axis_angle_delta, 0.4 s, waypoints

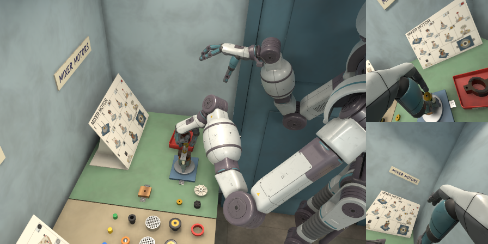R 628 -8 423, 54 21 -81, 82 9 57, 119, tips 21 -14 152, 30 130 154, 6 130 154. L 639 209 130, 0 0 -100, -79 -61 0, 14, tips 21 -33 153, 23 -82 155, 9 -54 92. Base. Camera 86 1158 1156, 40 -66 -63, -85 -52 1

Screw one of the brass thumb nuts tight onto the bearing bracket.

right position: 0.0 0.0 -0.1; rotation: -0.53 -0.83 -0.18 0.8; thumb: 0.0 0.0 0.0; index: 0.0 0.0 0.0; middle: 0.0 0.0 0.0
left position: 0.0 0.0 0.0; rotation: 0.00 0.00 1.00 5.0; gripper: 0.9; thumb: 0.0 -0.4 0.0; index: 0.0 0.4 0.0; middle: 0.0 0.0 0.0
base: 0.0 0.0 0.0
